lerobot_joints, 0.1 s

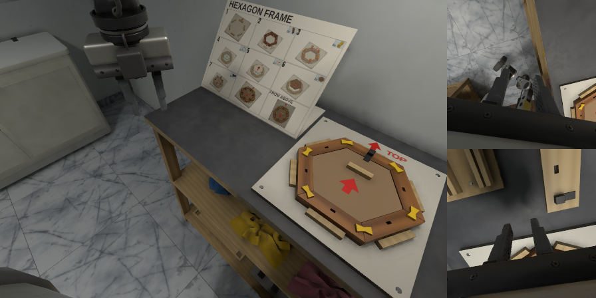R joints 88 85 -96 109 -93 82 -36, 364 -416 73, 0 1 -100, -87 50 0, 30. L joints 111 57 -97 114 -75 95 -93, 390 230 211, 0 0 -100, 50 -87 0, 38. Torso joints 413. Base. Camera 116 19 444, 65 16 -75, 25 -97 0
{"right_j1.pos": 87.9, "right_j2.pos": 85.0, "right_j3.pos": -96.3, "right_j4.pos": 109.2, "right_j5.pos": -92.7, "right_j6.pos": 81.7, "right_j7.pos": -35.6, "right_grip.pos": 27, "left_j1.pos": 111.5, "left_j2.pos": 56.8, "left_j3.pos": -97.3, "left_j4.pos": 114.1, "left_j5.pos": -75.0, "left_j6.pos": 95.0, "left_j7.pos": -92.9, "left_grip.pos": 34, "t1.pos": 412.8, "forward.pos": 0.0, "left.pos": 0.0, "turn_left.pos": 0.0}

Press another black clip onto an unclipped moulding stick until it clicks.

{"right_j1.pos": 86.9, "right_j2.pos": 93.8, "right_j3.pos": -95.7, "right_j4.pos": 112.3, "right_j5.pos": -93.3, "right_j6.pos": 81.9, "right_j7.pos": -41.4, "right_grip.pos": 27, "left_j1.pos": 111.5, "left_j2.pos": 56.8, "left_j3.pos": -97.3, "left_j4.pos": 114.1, "left_j5.pos": -75.1, "left_j6.pos": 95.0, "left_j7.pos": -92.8, "left_grip.pos": 34, "t1.pos": 412.8, "forward.pos": 0.0, "left.pos": 0.0, "turn_left.pos": 0.0}
